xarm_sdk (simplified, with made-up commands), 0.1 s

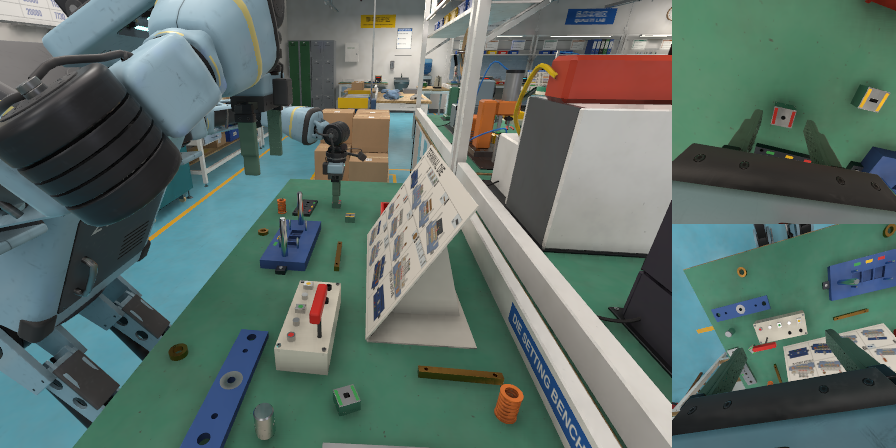R 426 -71 317, 0 0 -100, 0 100 0, 110. L 468 518 41, 0 0 -100, 3 -100 0, 58. Base. Camera 601 -593 449, -11 90 -42, 99 12 0
right.set_servo_cartesian([426.0, -71.0, 317.3, 180.0, 0.1, 180.0])
right.set_gripper_position(850)
left.set_servo_cartesian([467.6, 517.6, 41.3, 179.7, -0.3, 1.9])
left.set_gripper_position(451)
base.move(0.0, 0.0, 0.0)

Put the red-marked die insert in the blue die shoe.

left.set_servo_cartesian([467.8, 518.1, 28.0, 180.1, -0.5, 1.6])
